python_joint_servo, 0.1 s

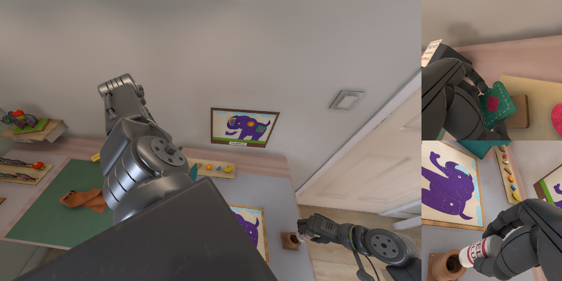R joints 59 31 -86 93 93 -55 -56, 419 -10 156, 0 0 -100, -30 95 0, 22, tips 13 21 105, 19 55 104, 6 56 105, -9 36 47, -18 35 42. L joints 43 89 -123 98 -158 48 -9, 116 602 42, 0 0 -100, 25 -97 0, 26, tips 14 -13 91, 13 -66 91, 5 -37 54, -8 -34 48, -18 -34 43. Torso joints 838. Base. Head 59 49. Camera 93 69 746, 34 56 -75, 86 -52 0
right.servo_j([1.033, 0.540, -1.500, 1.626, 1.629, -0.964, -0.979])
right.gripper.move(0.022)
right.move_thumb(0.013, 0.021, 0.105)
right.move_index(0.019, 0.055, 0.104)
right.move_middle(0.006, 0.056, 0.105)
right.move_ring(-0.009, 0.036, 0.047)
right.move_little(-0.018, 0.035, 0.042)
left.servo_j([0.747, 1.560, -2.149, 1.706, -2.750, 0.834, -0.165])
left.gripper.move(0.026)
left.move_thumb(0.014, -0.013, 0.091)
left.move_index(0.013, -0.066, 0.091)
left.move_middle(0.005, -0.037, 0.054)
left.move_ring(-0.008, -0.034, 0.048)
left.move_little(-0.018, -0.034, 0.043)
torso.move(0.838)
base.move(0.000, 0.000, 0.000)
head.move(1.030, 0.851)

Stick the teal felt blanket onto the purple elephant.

right.gripper.move(0.007)
right.move_thumb(0.014, 0.030, 0.102)
right.move_index(0.019, 0.051, 0.103)
right.move_middle(0.006, 0.051, 0.104)
right.move_ring(-0.009, 0.036, 0.048)
right.move_little(-0.018, 0.035, 0.043)
left.servo_j([0.747, 1.562, -2.149, 1.707, -2.750, 0.833, -0.165])
left.gripper.move(0.011)
left.move_thumb(0.013, -0.017, 0.090)
left.move_index(0.013, -0.061, 0.090)
left.move_middle(0.005, -0.038, 0.053)
left.move_ring(-0.008, -0.035, 0.048)
